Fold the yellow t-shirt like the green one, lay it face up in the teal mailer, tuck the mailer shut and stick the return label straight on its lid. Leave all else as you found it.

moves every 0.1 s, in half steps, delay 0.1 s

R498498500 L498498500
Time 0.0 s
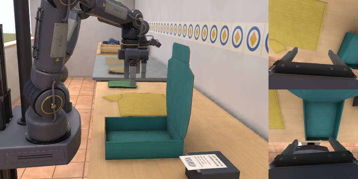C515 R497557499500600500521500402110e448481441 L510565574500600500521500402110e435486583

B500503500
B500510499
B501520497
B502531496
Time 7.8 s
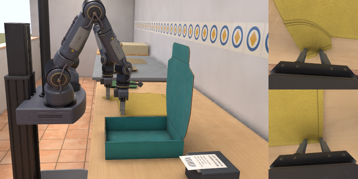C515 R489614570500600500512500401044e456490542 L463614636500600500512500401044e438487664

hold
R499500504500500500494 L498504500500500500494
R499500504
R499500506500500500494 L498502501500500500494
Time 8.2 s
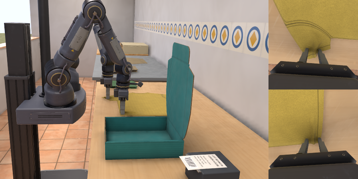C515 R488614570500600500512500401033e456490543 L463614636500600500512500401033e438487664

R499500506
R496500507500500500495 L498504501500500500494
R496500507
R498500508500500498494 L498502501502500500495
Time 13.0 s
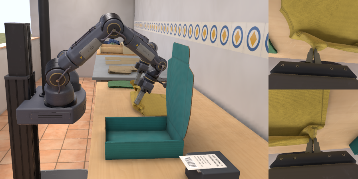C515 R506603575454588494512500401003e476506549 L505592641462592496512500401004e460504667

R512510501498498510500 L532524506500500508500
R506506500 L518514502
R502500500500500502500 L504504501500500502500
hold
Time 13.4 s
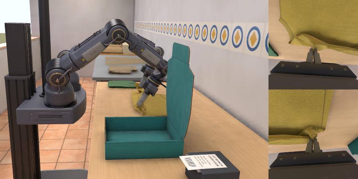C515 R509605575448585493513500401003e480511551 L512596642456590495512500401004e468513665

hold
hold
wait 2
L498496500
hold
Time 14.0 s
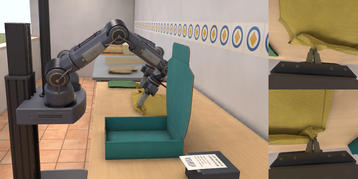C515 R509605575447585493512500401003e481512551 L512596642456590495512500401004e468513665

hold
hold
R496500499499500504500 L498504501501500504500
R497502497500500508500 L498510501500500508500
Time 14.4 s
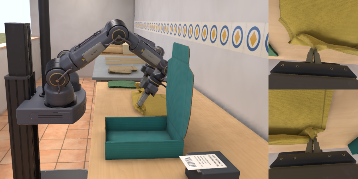C515 R509605575447585493512500401003e481512551 L512596642456590495512500401004e468513665

R497504497500500510500 L498512500499500512500
R494504499500500510500 L500512500499500512500
R494502499498500510500 L500512500499500512500
R494502499497500512500 L498512501497500512500
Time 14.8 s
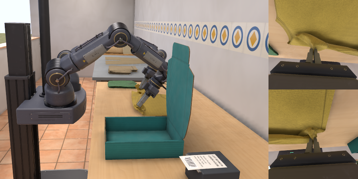C515 R509606575441580493512500401003e483515551 L512599642449586494512500401004e471518664

R494504499499500512500 L498512501498500510500
R494502499500500510500 L498512501500500510500
R495502497500498510500 L498510500499500512500
R495504497498498510500 L498510500499500512500
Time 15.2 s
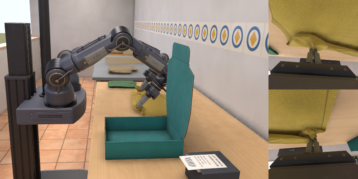C515 R508606575434575492512500401003e486520553 L512602642441580493512500401004e476526663

R494504499498500510500 L500512500499500512500
R494502499498500510500 L498512501499500512500
R497502497500500510500 L498512501500500510500
R494504499499500512500 L498512501500500510500
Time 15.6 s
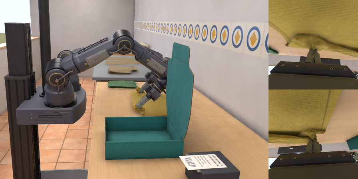C515 R507607574428569491512500401003e488524554 L512604642434575492512500401004e479533661

R496504499500500510500 L500512502499500512500
R494502499498500510500 L500510502499500512500e515542475
L498506500e508522477
R496500499
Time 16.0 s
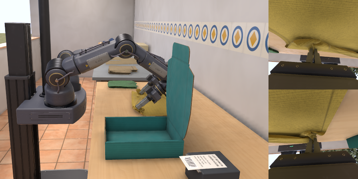C515 R507608574424564491512500401003e490528555 L513607642429570491512500401004e481539658

hold
hold
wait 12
R494494499502500492500 L490486500500500492500
R490488500502500482500 L482476500502500482500
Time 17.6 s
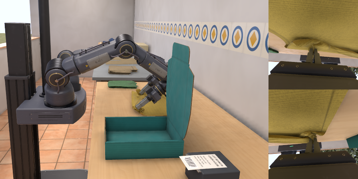C515 R507608574424564490512500401003e490528555 L513607642429570491512500401004e481539658

R487484501503500478500 L476470498503500478500
R489486501503500480500 L476474498503500478500
R490488500503500480500 L474476498503500478500
R488490499501500478500 L472478497503500480500
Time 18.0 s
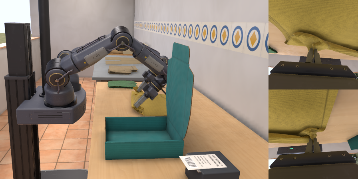C515 R505606574433574492512500401003e485518552 L508602642439579493512500401004e474522661

R487492501501500478500 L470480497501500480500
R487494501503500480500 L470484497501500480500
R485496500503500480500 L468488498503500480500
R485498500503500480500 L464490497504500483500
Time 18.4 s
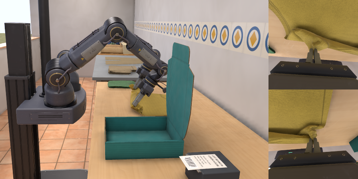C515 R503604574446584493512500401003e478508549 L502598641452588494512500401004e465508663

R484498500502498482500 L460490494502500484500
R484498500502498482500 L458490494502500484500
R484498500503500480500 L456490495502502484500
R484498500503500480500 L456492495502500484500
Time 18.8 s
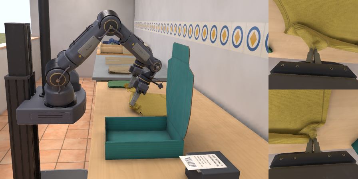C515 R500604574458591495513500401003e471501547 L494596640464593496512500401004e454498665

R484498500502500482500 L456494495502500484500
R484500500502500482500 L456496495502500484500
R484500498502500484500 L458500496501500486500
R484502498501500486500 L458506496501500488500
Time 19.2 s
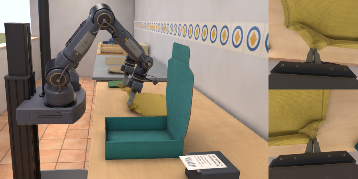C515 R496604574471596496513500401003e464495544 L485595639475597497512500401004e444490667

R482504498501500486500 L456512495500500490500
R482506498501500488500 L456516495500500490500
R484510498501500488500 L458520496503500488500
R484512498501500488500 L462522497503500488500
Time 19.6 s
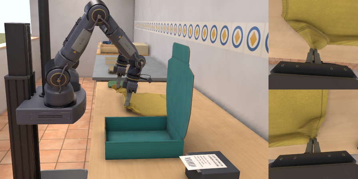C515 R493606574482598498512500401003e459491543 L475598638485599498512500401004e435486667

R486512499501500486500 L464522495501500488500
R485510500503500486500 L468522496501500488500
R488508499502500490500 L472522497
R488508499502500492500 L476522498501500494500
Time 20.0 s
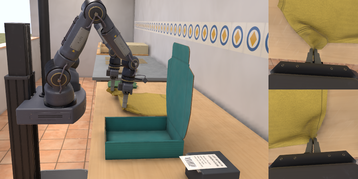C515 R490608574490600499512500401003e456490543 L469603637492600499512500401004e432485667

R490510500500500494500 L480522499501500494500
R490510500500500494500 L480520497
R490510498501500494500 L482520498501500496500
R490510498501500494500 L484522498501500494500
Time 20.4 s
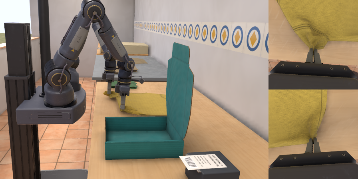C515 R488611574496600499512500401003e455489543 L464608636496600500512500401004e433485664

R492510498501500494500 L486524499
R494510500501500494500 L490520500499500496500
L494514500
R496502499
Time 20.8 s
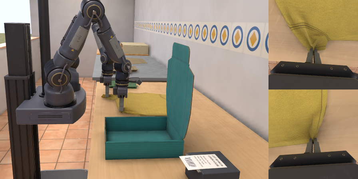C515 R487613573500600500512501401003e455489544 L462613636499600500512500401004e435485661

hold
hold
hold
R500504502 L498502501
R500508500498500500510 L498506501500500500510
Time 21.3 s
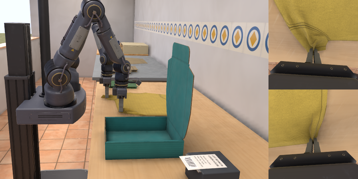C515 R487614573500600501512501401003e455489544 L462614636500600500512500401004e436485660

R498506500498500500505 L498504500500500500505
R499502498500500500511 L498502500500500500510
hold
R499500496500500500508 L498500500500500500517
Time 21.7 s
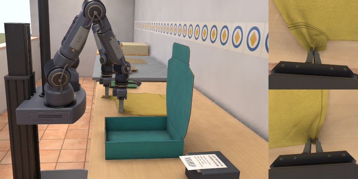C515 R487614573500600500512500401013e456489545 L462614636500600500512500401007e436485660

R498500493
R498500493500500500515 L498500500500500500511
R500500494
R500500494500500500510 L498500500500500500507
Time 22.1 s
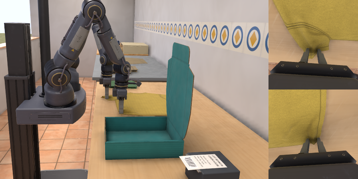C515 R487614572500600500512500401028e455489544 L462614636500600500512500401028e436485660

R500500492
R500500492500500500507 L500500502500500498507
R500500494
R500500494500500500507 L498500500500500500506
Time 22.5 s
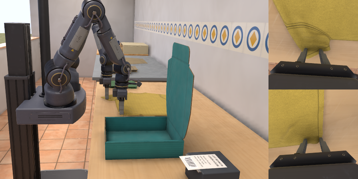C515 R487614570500600500512500401043e455489543 L462614636501600500512500401042e436485660

R500500494
R499500496
R499500496
hold
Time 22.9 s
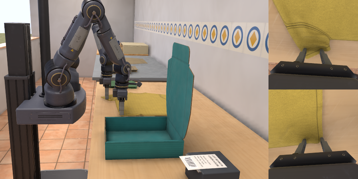C515 R487614569500600500512500401050e455489543 L462614636500600500512500401048e436485660

R499500498
R499498498500502500500 L498498500
R497486497500510500500 L498488500500490500500
R496472499500518500500 L498476501500482500500
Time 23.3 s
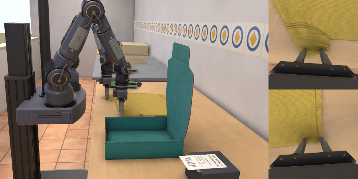C515 R487613569500600500509500400050e454489542 L462613636500600500515500401048e435485660

R496466499500522498500 L498466501500478500500
R498466500500526498500 L498466501500474500500
R498478500500530500500 L498478501500470500500
R498490500500534502497 L498490501500466500497
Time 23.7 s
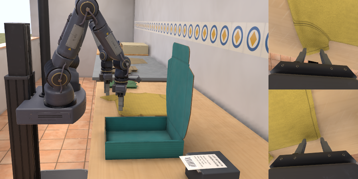C515 R487607568500600500493500400050e449486541 L462607636500600500530500405048e430483662

R499496498500536500500 L496498501500462500500
R497496497500538500500 L496498501500462500500
R495496497500538500500 L494498500500464500500
R497498497500538500496 L494496500500464500497
